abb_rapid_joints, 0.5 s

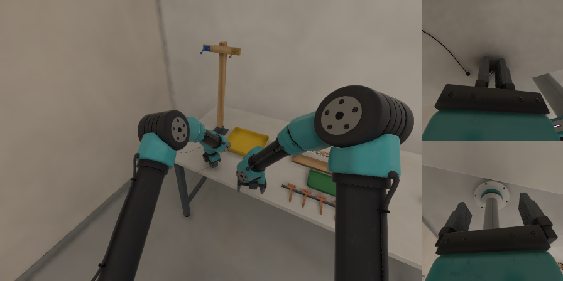R joints -16 42 121 -43 29 55, 551 -117 62, 0 0 -100, 0 -100 0, 94. L joints -14 61 83 -24 37 -22, 730 67 15, 7 -11 -99, -81 -58 1, 15. Head 6 39. Camera 55 9 732, 77 8 -63, 11 -99 0
T_ROB_R: MoveAbsJ [-15.5,42.4,120.9,-42.6,29.2,55.3], vmax, fine, tool0;
T_ROB_R: g_MoveTo 94.0;
T_ROB_L: MoveAbsJ [-13.8,60.8,83.4,-23.8,37.3,-22.2], vmax, fine, tool0;
T_ROB_L: g_MoveTo 15.2;
Set_head [6.1,39.0];

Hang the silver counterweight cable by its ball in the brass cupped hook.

T_ROB_L: MoveAbsJ [-13.8,60.8,83.4,-23.9,37.3,-22.2], vmax, fine, tool0;
T_ROB_L: g_MoveTo 7.4;
